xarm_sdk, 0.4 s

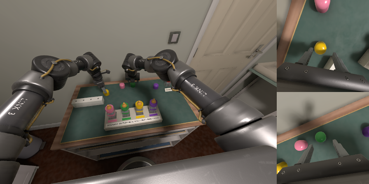R 738 -52 103, 43 -7 -90, -15 -99 0, 65. L 697 195 87, 3 -10 -99, -96 -27 0, 65. Base. Camera 129 -11 644, 66 -9 -75, -14 -99 0
right.set_servo_cartesian([738.5, -52.3, 102.8, -179.9, -25.6, -8.8])
right.set_gripper_position(503)
left.set_servo_cartesian([696.8, 194.6, 86.6, -180.0, -5.8, -74.2])
left.set_gripper_position(500)
base.move(0.0, 0.0, 0.0)

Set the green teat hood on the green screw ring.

right.set_servo_cartesian([775.6, -49.6, 82.9, -180.1, -30.0, 8.8])
left.set_servo_cartesian([706.2, 196.3, 81.4, -179.5, -6.0, -71.3])
